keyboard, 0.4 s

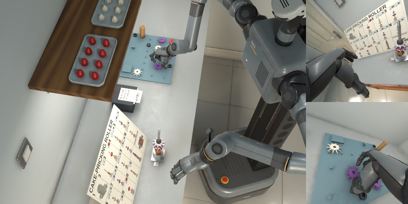R 50 1610 1334, -8 99 -11, -70 3 72, 25, tips 17 18 108, 26 74 109, 6 43 75, -13 40 67. L 151 1388 600, -1 100 0, 96 1 28, 96, tips 17 13 122, 29 -106 123, 6 -107 125, -18 -107 121. Base. Camera 2437, 1 83 56, 100 -1 0

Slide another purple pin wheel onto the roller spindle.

R> f13 x8 thumb 0 5 0 index -1 -5 0
